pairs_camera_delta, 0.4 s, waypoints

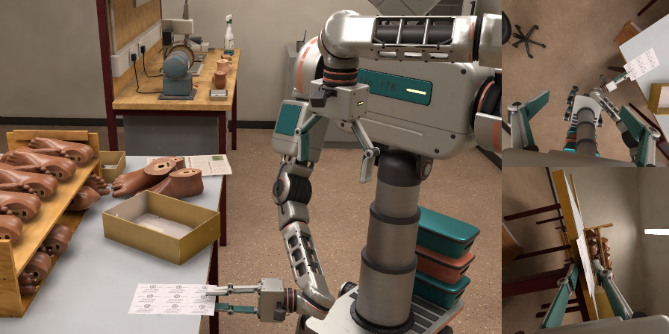R -95 339 1380, -100 -1 1, 1 -93 -38, 36. L 164 7 1080, -2 93 37, -70 -28 66, 144. Camera 835, 1 -93 -38

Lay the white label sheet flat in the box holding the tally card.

R: position x=-4 y=+0 z=+0 rotation rx=+0.2 ry=-0.1 rz=+0.1 grip=-36 | L: position x=+0 y=+0 z=+0
